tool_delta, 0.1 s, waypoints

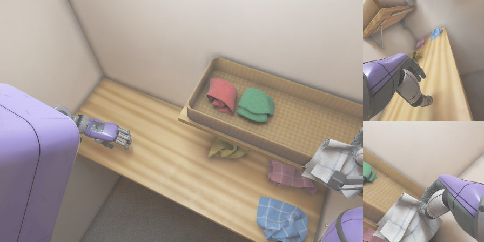R 330 524 216, 12 96 25, 43 -27 86, 0, tips 16 45 121, 20 59 125, 4 56 123, -13 55 122. L -268 865 393, 24 97 -2, -97 24 10, 46, tips 15 -17 124, 21 -77 125, 4 -78 125, -13 -78 122. Base. Camera 1748, -4 87 49, 100 5 0

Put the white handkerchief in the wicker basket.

R501518523501500500500t501507497i500493498m500499500r500500500 L500500500500500501499t500500500i500501500m500501500r500500500 B500500500
